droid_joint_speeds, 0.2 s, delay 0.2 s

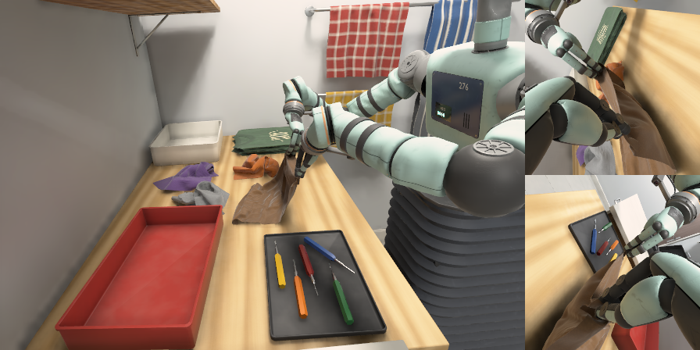R joints 42 40 -14 109 109 -98 -21, 494 -132 927, 28 15 -95, -6 99 14, 0, tips 12 34 105, 18 41 105, 4 40 105. L joints 75 53 -63 109 96 -52 -12, 495 23 927, 29 -12 -95, 1 99 -12, 0, tips 11 -43 103, 19 -38 104, 6 -43 106. Torso joints 210. Base. Camera 619 715 1258, -4 -90 -43, -100 6 -5

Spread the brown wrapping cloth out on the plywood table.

[-0.25, 0.04, -0.08, 0.18, -0.04, 0.05, 0.08, 1.00, 0.000, 0.000, 0.000, 0.000, 0.000, 0.000, 0.000, 0.000, 0.000, -0.17, -0.01, -0.09, 0.16, -0.13, 0.05, 0.18, 1.00, 0.000, 0.000, 0.000, 0.000, 0.000, 0.000, 0.000, 0.000, 0.000, 0.000, 0.000, 0.000, 0.00]
